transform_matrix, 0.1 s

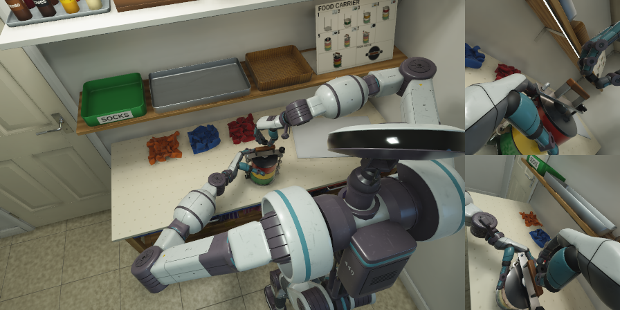R 528 68 1089, -1 -1 -100, 77 64 -1, 19, tips 22 37 153, 34 76 154, 9 76 154. L 526 90 935, -13 -96 -26, -99 13 0, 117, tips 22 11 153, 29 -128 154, 6 -125 155. Base. Camera -160 389 2036, 56 -14 -81, -27 -96 -2
right matrix: -0.643 0.766 -0.011 0.528 0.766 0.643 -0.008 0.068 0.001 -0.013 -1.000 1.089; gripper: 0.019; thumb: 0.022 0.037 0.153; index: 0.034 0.076 0.154; middle: 0.009 0.076 0.154
left matrix: -0.035 -0.991 -0.127 0.526 -0.253 0.131 -0.958 0.090 0.967 -0.001 -0.256 0.935; gripper: 0.117; thumb: 0.022 0.011 0.153; index: 0.029 -0.128 0.154; middle: 0.006 -0.125 0.155
base: 0.000 0.000 0.000

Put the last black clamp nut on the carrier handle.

right matrix: -0.683 0.731 -0.006 0.530 0.731 0.683 -0.001 0.117 0.003 -0.005 -1.000 1.080; gripper: 0.004; thumb: 0.024 0.053 0.149; index: 0.033 0.069 0.153; middle: 0.009 0.068 0.151
left matrix: -0.033 -0.991 -0.126 0.526 -0.254 0.130 -0.958 0.089 0.967 0.000 -0.257 0.935; gripper: 0.101; thumb: 0.022 -0.015 0.157; index: 0.029 -0.116 0.157; middle: 0.006 -0.113 0.155
